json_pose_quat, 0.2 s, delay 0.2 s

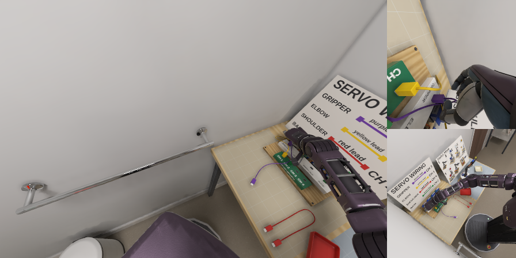R 678 -33 891, 54 -20 -82, 43 90 7, 13, tips 14 21 91, 14 57 92, 5 37 65, -8 34 55, -18 33 50. Base. Camera 108 50 1430, 46 42 -78, 67 -74 0
{"arm": {"position": [0.678, -0.033, 0.891], "rotation": [0.299, 0.222, 0.927, -0.035], "gripper": 0.013, "thumb": [0.014, 0.021, 0.091], "index": [0.014, 0.057, 0.092], "middle": [0.005, 0.037, 0.065], "ring": [-0.008, 0.034, 0.055], "little": [-0.018, 0.033, 0.050]}, "base": [0.000, 0.000, 0.000]}

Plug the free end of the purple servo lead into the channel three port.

{"arm": {"position": [0.629, -0.020, 0.938], "rotation": [0.213, 0.172, 0.961, -0.027], "gripper": 0.015, "thumb": [0.014, 0.020, 0.091], "index": [0.014, 0.058, 0.092], "middle": [0.005, 0.037, 0.062], "ring": [-0.008, 0.034, 0.056], "little": [-0.017, 0.033, 0.049]}}
